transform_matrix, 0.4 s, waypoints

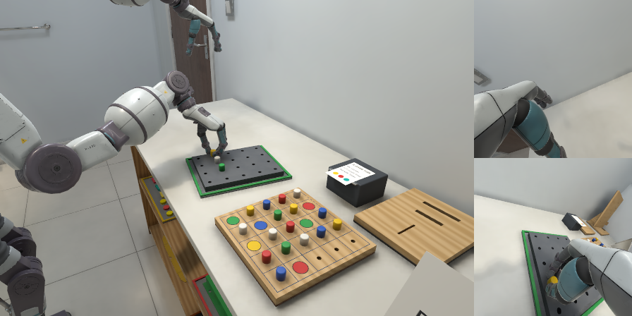R 700 -281 46, 1 1 -100, 47 -88 0, 10, tips 22 44 153, 33 74 154, 9 74 154. L 879 -3 340, 0 0 -100, -100 0 0, 119, tips 22 14 152, 30 -130 154, 6 -130 154. Camera 174 -1078 512, 55 69 -47, 77 -64 -3
right matrix: 0.884 0.467 0.006 0.700 0.467 -0.884 0.007 -0.281 0.008 -0.003 -1.000 0.046; gripper: 0.010; thumb: 0.022 0.044 0.153; index: 0.033 0.074 0.154; middle: 0.009 0.074 0.154
left matrix: 0.000 -1.000 -0.001 0.879 -1.000 0.000 0.000 -0.003 0.000 0.001 -1.000 0.340; gripper: 0.119; thumb: 0.022 0.014 0.152; index: 0.030 -0.130 0.154; middle: 0.006 -0.130 0.154

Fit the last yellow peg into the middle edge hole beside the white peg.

right matrix: 0.884 0.467 0.006 0.700 0.467 -0.884 0.007 -0.281 0.008 -0.003 -1.000 0.059; gripper: 0.000; thumb: 0.023 0.058 0.147; index: 0.032 0.068 0.152; middle: 0.008 0.067 0.151
left matrix: 0.000 -1.000 -0.001 0.879 -1.000 0.000 0.000 -0.003 0.000 0.001 -1.000 0.341
